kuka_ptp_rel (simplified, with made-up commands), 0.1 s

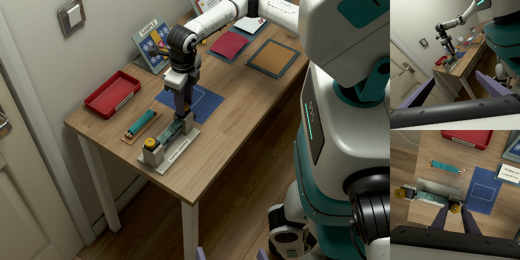R joints 69 55 -68 110 -99 99 78, 432 -265 935, -1 0 -100, -45 -89 0, 39. L joints -18 44 40 123 121 -91 106, 317 251 1059, 23 -90 -37, -95 -12 -30, 128. Torso joints 390. Base. Camera 384 616 1956, 1 -61 -79, -100 -2 0

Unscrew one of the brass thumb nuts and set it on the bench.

R: PTP_REL {A1 -0.36, A2 -0.27, A3 0.45, A4 -0.02, A5 -0.32, A6 0.43, A7 9.70}
R: GRIP(8.9)
